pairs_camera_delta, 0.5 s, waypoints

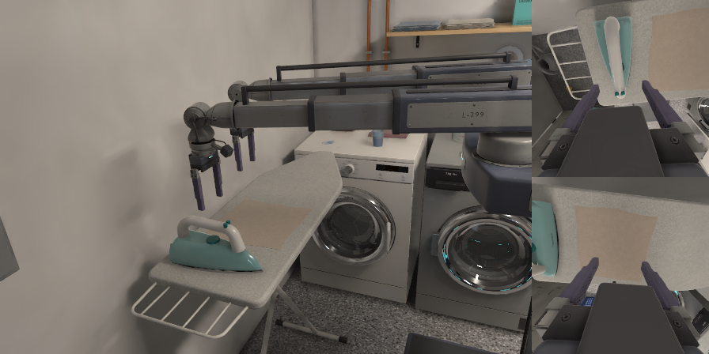R -66 -49 1422, 8 92 39, 43 -39 82, 80. L -154 61 1183, 8 92 39, 45 -38 81, 80. Camera 1596, -8 -92 -39

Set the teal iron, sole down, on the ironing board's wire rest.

R: position x=+8 y=+88 z=+38 rotation rx=+0.0 ry=+0.0 rz=+0.1 | L: position x=+8 y=+89 z=+38 rotation rx=+0.1 ry=+0.0 rz=+0.1
